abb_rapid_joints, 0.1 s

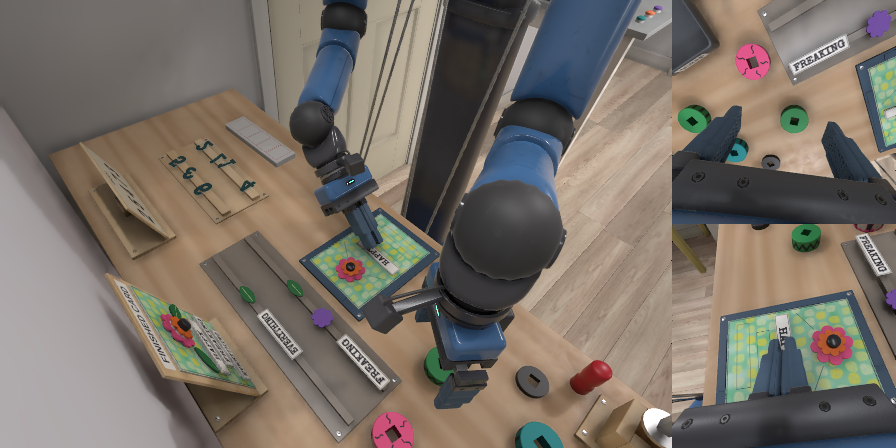R joints -33 -10 98 41 -60 117, 342 104 39, 9 74 -67, 99 -12 0, 5. L joints 13 11 103 0 -113 123, 481 310 119, 1 0 -100, -69 -73 -1, 94. Torso joints 715. Camera 709 342 556, -50 -44 -74, -68 73 3
T_ROB_R: MoveAbsJ [-32.6,-10.2,98.2,41.4,-60.4,117.3], vmax, fine, tool0;
T_ROB_R: g_MoveTo 5.2;
T_ROB_L: MoveAbsJ [13.3,10.8,102.6,0.1,-113.0,123.4], vmax, fine, tool0;
T_ROB_L: g_MoveTo 94.0;
Set_torso [715.5];

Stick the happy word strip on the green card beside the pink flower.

T_ROB_R: MoveAbsJ [-35.3,-8.4,96.3,40.4,-58.6,119.5], vmax, fine, tool0;
T_ROB_R: g_MoveTo 0.0;
